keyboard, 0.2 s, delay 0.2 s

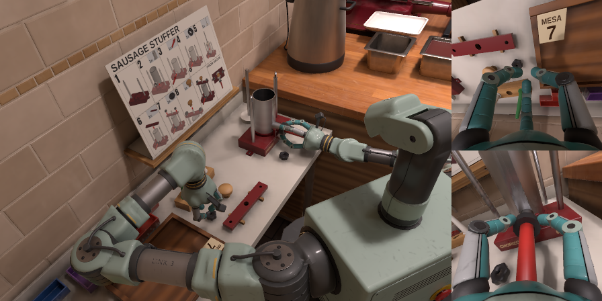R 141 850 1015, -82 0 57, 36 78 52, 41, tips 0 -28 146, 25 14 146, -24 14 146. L -137 797 621, 2 99 15, -28 15 -95, 17, tips 0 17 146, 14 -9 146, -14 -8 146. Base. Camera 921, -7 68 73, 100 10 0

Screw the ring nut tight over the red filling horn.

R> a1 k19 j13 x15 L> x1
